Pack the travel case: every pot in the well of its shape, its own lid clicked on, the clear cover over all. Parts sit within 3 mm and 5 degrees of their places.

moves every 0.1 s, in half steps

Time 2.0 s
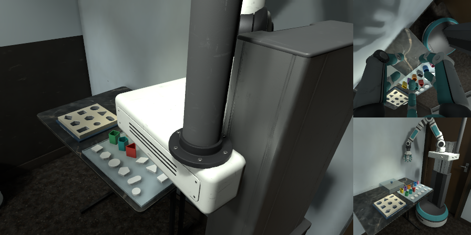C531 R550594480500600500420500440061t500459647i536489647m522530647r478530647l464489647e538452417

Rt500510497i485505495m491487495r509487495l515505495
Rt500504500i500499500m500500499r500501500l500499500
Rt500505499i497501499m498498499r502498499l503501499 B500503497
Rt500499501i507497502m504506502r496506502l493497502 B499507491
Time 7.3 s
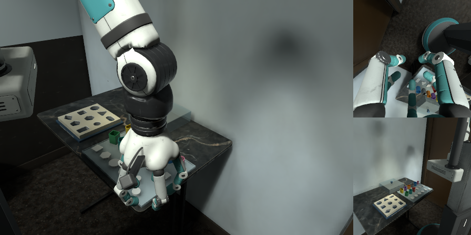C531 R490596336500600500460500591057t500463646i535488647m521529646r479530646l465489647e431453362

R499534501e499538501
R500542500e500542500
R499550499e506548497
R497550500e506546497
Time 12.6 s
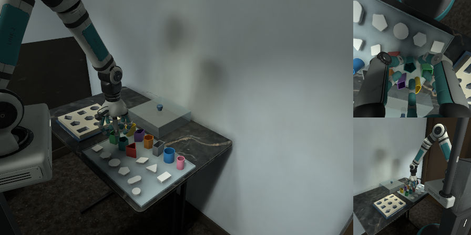C531 R442648466501600499476501597053t500465646i533489647m520528646r479528647l467489647e411500417

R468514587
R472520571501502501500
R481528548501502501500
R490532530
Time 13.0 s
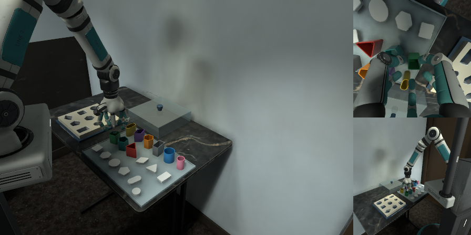C531 R436653480500600499478501598053t500465646i533489647m520528646r479528647l467489647e411505428

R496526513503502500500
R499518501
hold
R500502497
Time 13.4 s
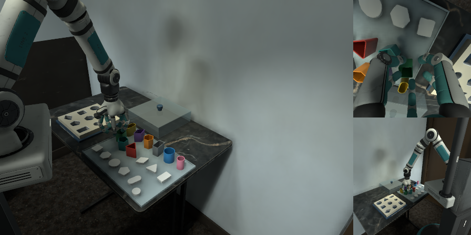C531 R436657481500600500479500598053t500465646i533489647m520528646r479528647l467489647e412508431

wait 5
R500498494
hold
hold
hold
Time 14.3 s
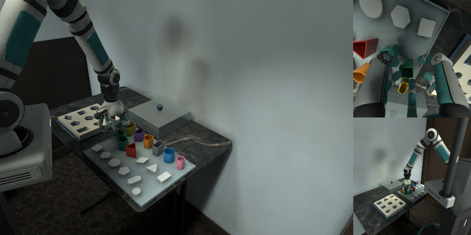C531 R436657481500600500479500598053t500465646i533489647m520528646r479528647l467489647e412508431

R503488500500512500500
R504480501500526500500
R509478503500532500500
R510484504500534500500
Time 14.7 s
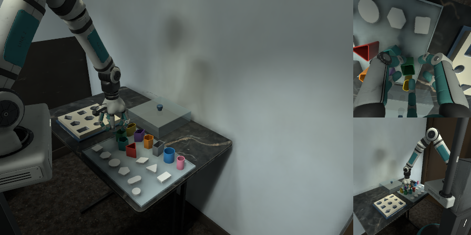C531 R438654481500600500494500600053t500465646i533489647m520528646r479528647l467489647e412507430

R514488506500534500500
R516490507501532501500
R516494507501532501500
R514500506500532500500
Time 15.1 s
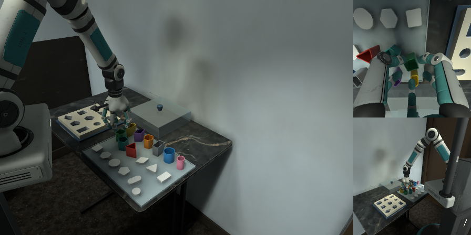C531 R441652483500600500519500598053t500465646i533489647m520528646r479528647l467489647e413507429

R511508506500532500500
R509516503500530500500
R503516500500520500500
R500512497500510500500
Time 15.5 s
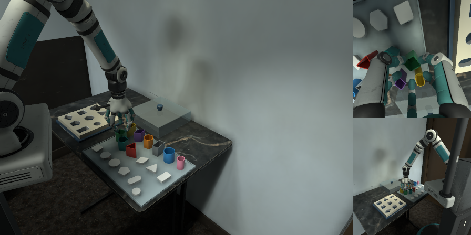C531 R443655484500600500538500592053t500465646i533489647m520528646r479528647l467489647e415509432

hold
R499500499
hold
hold
hold
